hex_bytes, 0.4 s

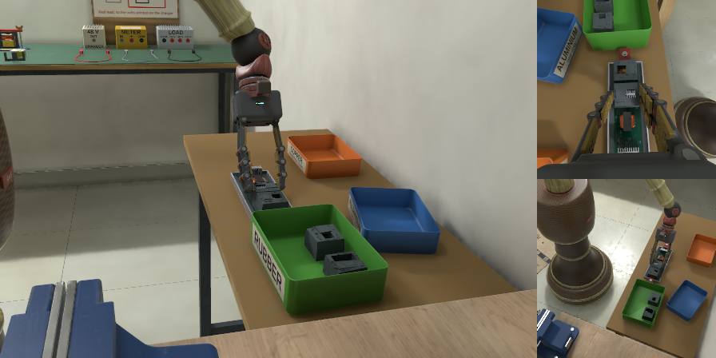R 8 401 918, 13 84 -53, -97 -1 -26, 52. Camera 451, 2 40 92, 100 -4 0

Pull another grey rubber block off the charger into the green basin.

8577FA77981481580DADC
